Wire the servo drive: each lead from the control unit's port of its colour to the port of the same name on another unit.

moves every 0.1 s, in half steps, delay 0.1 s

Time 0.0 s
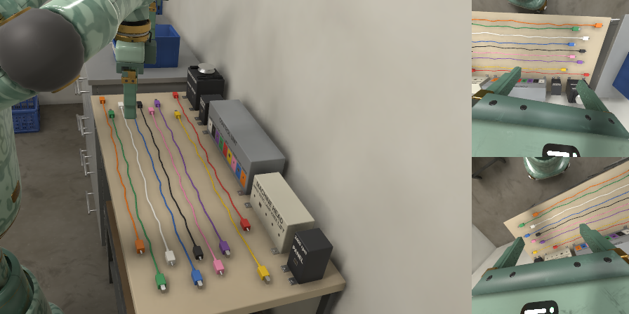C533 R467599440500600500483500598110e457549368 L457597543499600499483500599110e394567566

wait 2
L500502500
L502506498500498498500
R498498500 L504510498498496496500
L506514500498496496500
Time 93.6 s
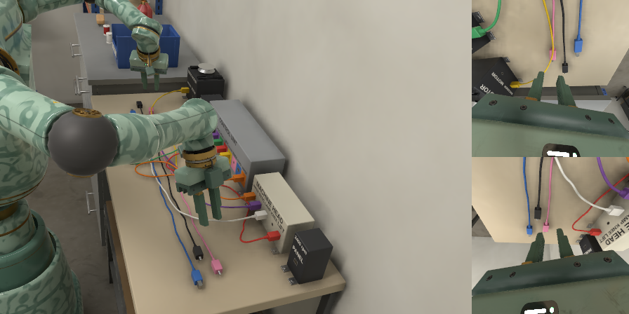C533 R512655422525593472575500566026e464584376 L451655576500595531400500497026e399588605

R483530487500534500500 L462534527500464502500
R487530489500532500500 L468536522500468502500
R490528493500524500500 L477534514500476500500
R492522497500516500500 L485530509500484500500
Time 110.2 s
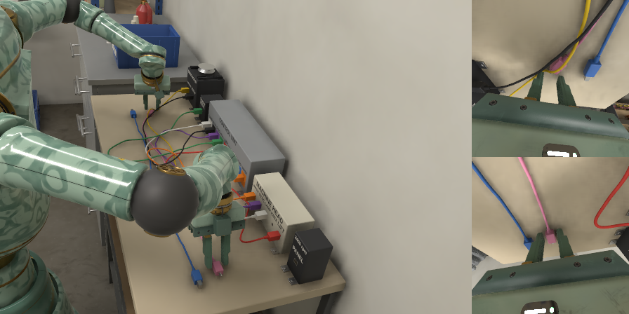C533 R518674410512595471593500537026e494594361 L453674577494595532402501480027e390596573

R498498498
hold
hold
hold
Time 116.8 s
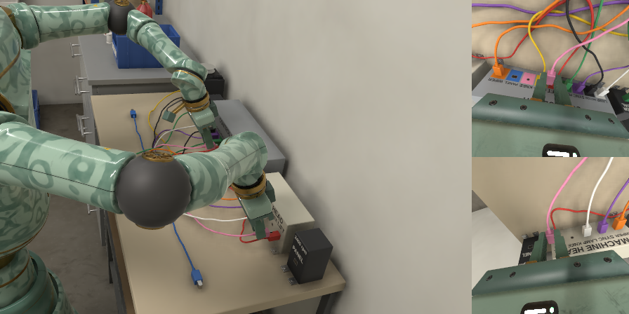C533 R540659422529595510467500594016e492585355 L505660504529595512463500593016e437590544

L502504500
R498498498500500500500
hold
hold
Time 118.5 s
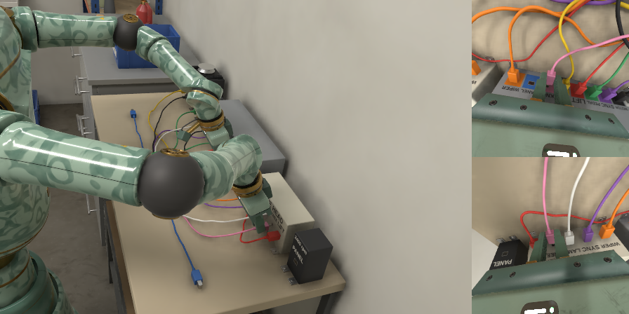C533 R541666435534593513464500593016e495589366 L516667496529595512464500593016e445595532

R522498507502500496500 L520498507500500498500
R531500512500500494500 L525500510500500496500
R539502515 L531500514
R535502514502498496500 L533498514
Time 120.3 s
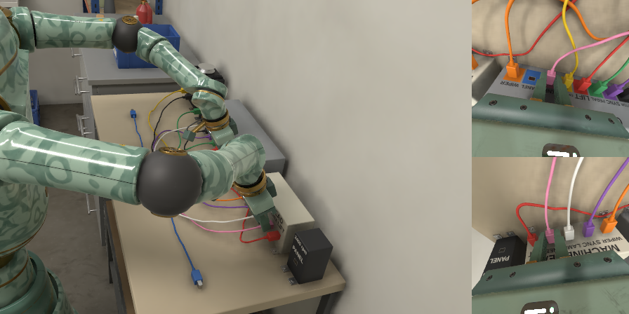C533 R544666436536592514464500593016e496590368 L519666497530595512464500593016e446596530

R533504510507500482500
R516504505505498490500
R504504500500498498500
R502504502500498500500
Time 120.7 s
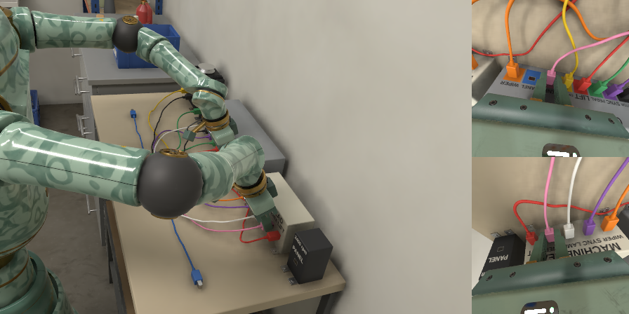C533 R545666437539591515464500593016e496591367 L519666497530595512464500593016e446596530

hold
hold
R500502500 L500498502
R496500500500500500500 L496498500500500498500
R494498498
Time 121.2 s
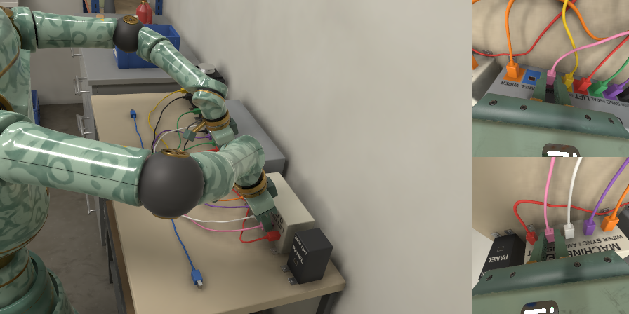C533 R545666437539591515464500593016e496590367 L519666497530595512464500593016e446596530

hold
hold
R494498498500500502510 L496498500500500500510
R494498498500500502509 L496498500500500500509
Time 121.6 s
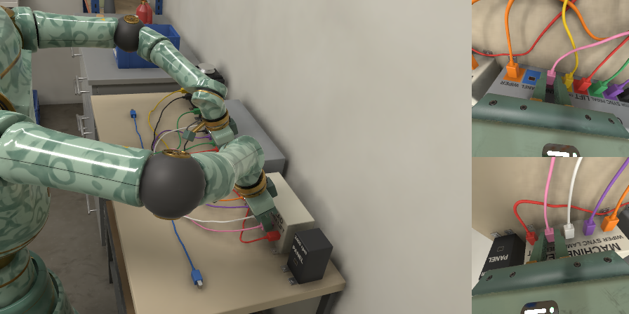C533 R545666437539591515464500593016e495590367 L519666497531595512464500593016e446596531

hold
hold
R500498500 L498498500
R496482498 L494484498
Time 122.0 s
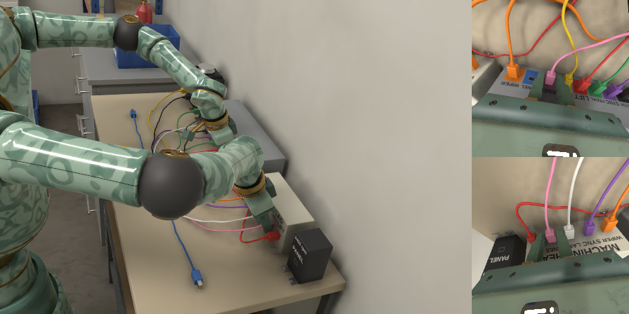C533 R544666436539591515464500593025e495590366 L519666497531595512464500593025e446596531

R488466495 L486466497500498500500
R481462491500508500500 L469458508500494500500e486478527
R477468484500518500500 L454460523500488500500
R475470480500526500500 L443466536500476500500
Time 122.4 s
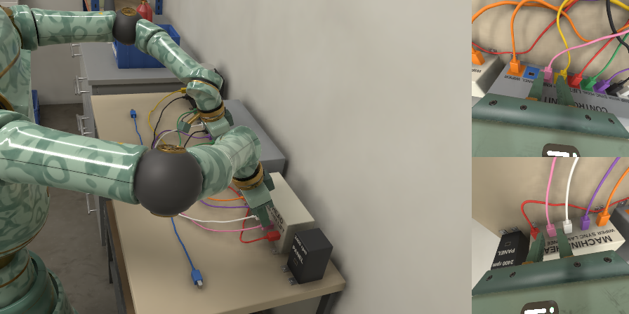C533 R542659435539591514468500595025e495587364 L514659498530594513461500592025e444592534

R475474478500532502500 L439470544500468502500
R474476476500534502500 L438476550498464502500
R474478474500536500507 L438482554498462500507
R472482472500536500500 L438486558500462500500
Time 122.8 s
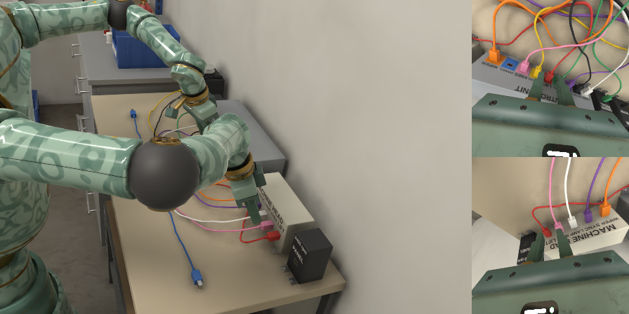C533 R536654430541591504491499600027e494583362 L501654507526595518441501581027e437586544

R472484470500534502500 L438488558500464502500
R472486470500534502500 L438490558500464502500
R472488470500534502500 L440494560500462502500
R470492468500534502500 L440496562500462502500
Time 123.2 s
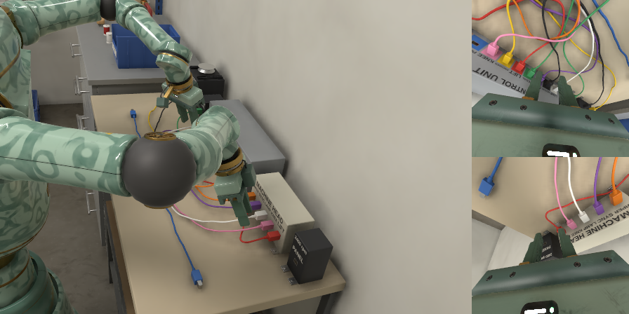C533 R531651423540591494517499598032e492580359 L488651519521595525421501562032e428583554

R470496468500536502500 L440498562500464500500
R470498468500536502500 L440500560500464500500
R470500468500534502500 L442500560500464502500
R472504466500534502500 L442502560500464502500
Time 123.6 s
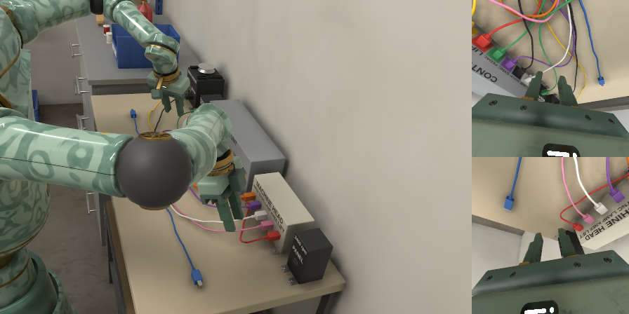C533 R524650416536592485543499590032e491578357 L475651532513595529408501538032e417583562

R472506466498534502500 L442506560500464500500
R472510468498534502500 L442508560502464500500
R472514470500534500500 L442510560502462502500
R474520470500536500500 L444514558500464502500
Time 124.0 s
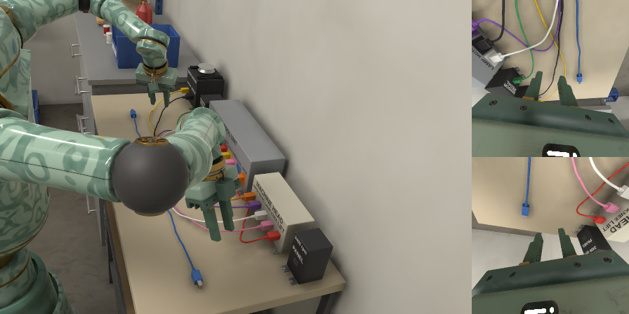C533 R518652409530592476564499577032e491579355 L463652545504595532401501512032e405584568

R476524472500536502500 L444518558500464500500
R478526476500534502500 L444522558500464500500
R479528479500534502500 L446526556500464500500
R483530483500532502500 L450530551500466500500
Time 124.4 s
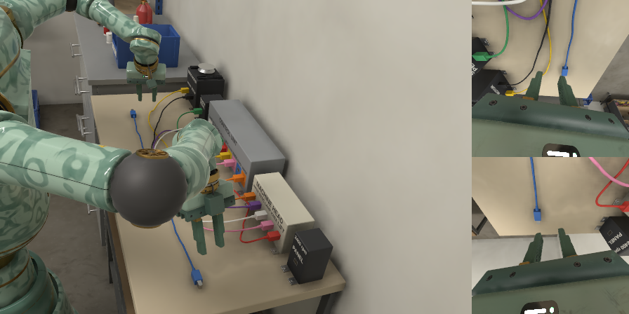C533 R514657404522593469582500557032e490582353 L451657558496595531401500484032e393586572

R487530487500528500500 L457534543500470500500
R491528491500522500500 L468536532500478500500
R492524493500516500500 L479532521500486500500
L489520509
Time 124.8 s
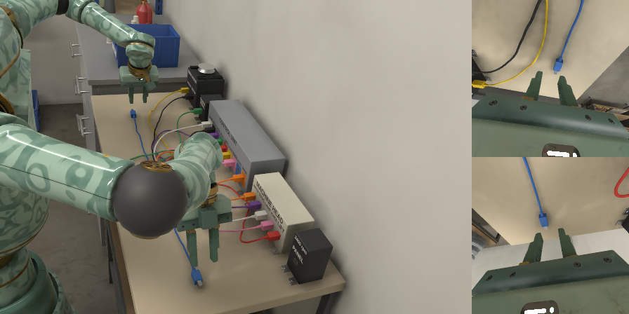C533 R511664401515593466592500540032e491587353 L442664566489595529406500465032e384590574

R498504498
hold
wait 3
R500498500
R502498502
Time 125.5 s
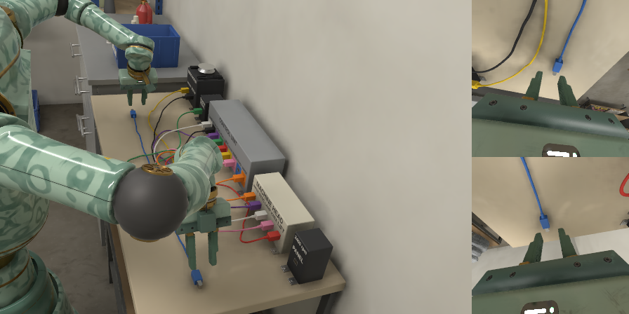C533 R511665401514593465592500538032e491588353 L442666567489595529407500464032e384591574

hold
R500500502
hold
hold
R502518500502502500500 L498520500502502500500
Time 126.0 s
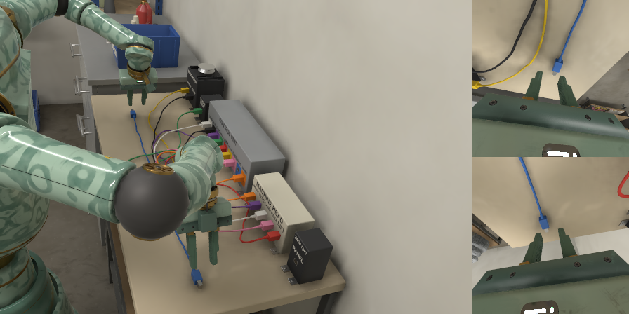C533 R511665401514593465592500538032e491588354 L442666567489595529407500464032e384591574

R504536500 L500538500502504502500
R502534500 L500536500500504502500
R500520498 L498520498
R492508495500500500500 L492508497
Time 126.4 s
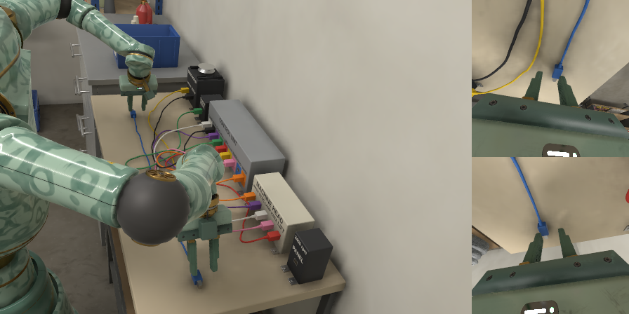C533 R512670401514593466593500537032e492591355 L442671567488595530406500465032e385594574

R486504493 L486504495
R486508493 L486508495
R488512495 L488512495
R492514497 L494512498
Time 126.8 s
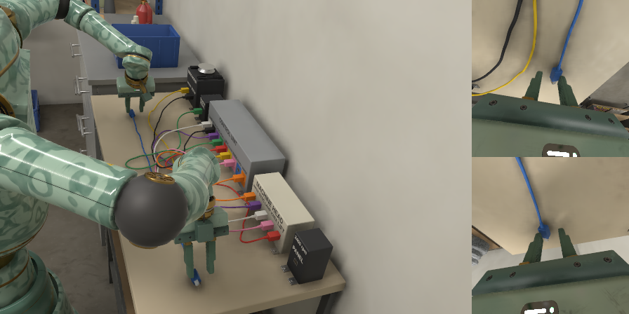C533 R510671401514593466593500537032e491592354 L440673566489595530406500466032e384594574

R498512500500500500492 L498508500500500498492
R490502501 L493502491
R482498505 L489500483
R486498503 L493498487
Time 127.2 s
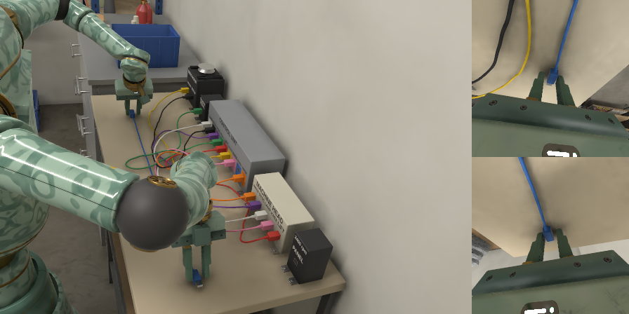C533 R508674401513593466593500537024e491593354 L439675565489595530406500466024e383595574

hold
hold
R498500500500500500476 L498500500500500500476
hold
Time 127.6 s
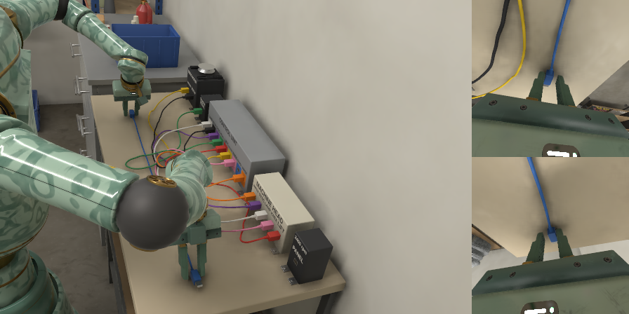C533 R507673401514593466593500537024e492593354 L438674563489595530406500466024e383595574

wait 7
L500502500
hold
hold
R502484500500496500500 L502478496
R504466500500490500500 L509454489500504500500
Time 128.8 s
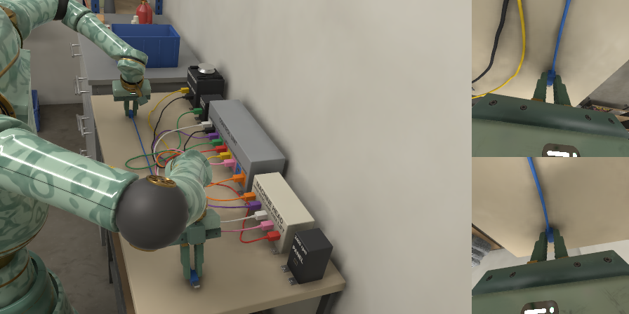C533 R506673401514593466593500537014e492593354 L438674563489595530406500466014e383595574

R506456498500480500500 L520440477500516500500
R510458497500470500500 L533440464500528500500
R516458497500466500500 L543446453500536502500
R520460497500464500500 L550456447500538502500
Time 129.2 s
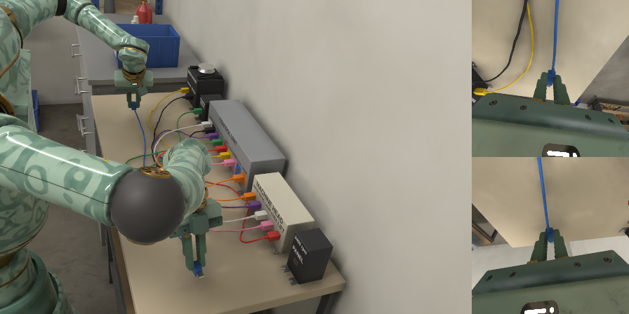C533 R508665401519593468586500550014e490587351 L442663559493595531403501477014e385591574

R526462496500464500500 L554464442500536500500
R530466494500464500500 L556470440500536500500
R533468492500464500500 L558476438500536500500
R537472492500464500500 L560480438500536498500
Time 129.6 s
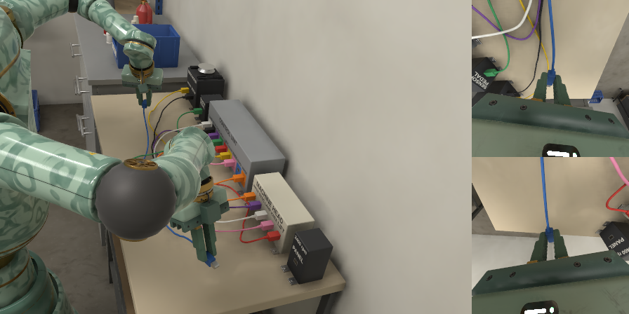C533 R513657400526593474570500572014e487582347 L453655547501595532400500505014e397586571

R541478493500464500500 L558484436498538500500
R541482493500464498500 L558488436498538500500
R543486491502464498500 L560490436500536498500
R543490491502464500500 L560494436500536498500
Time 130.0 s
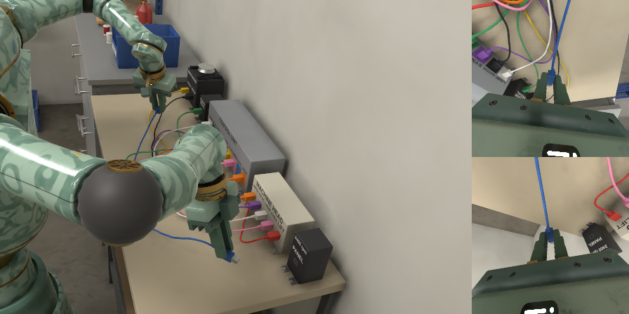C533 R522652398532593482548500588014e484580342 L467652534510595530405499532014e411583566

R545494493500464500500 L560496436500538500500
R544496495500464498500 L560498438500538500500
R544502495500464498500 L560502438498536500500
R543504493500464500500 L560504438498536500500
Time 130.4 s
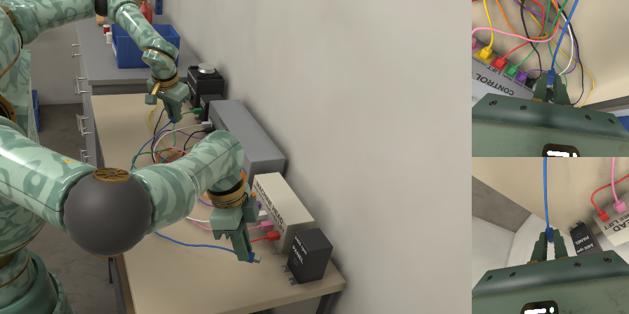C533 R532651397536593492522500598014e482581338 L480651520518595527418499557014e423582557

R542508495500464500500 L560506438500538498500
R542510497500464500500 L562508440500538498500
R540514499500464500500 L562514442500538498500
R538518499502466498500 L562518444500536500500e537526456
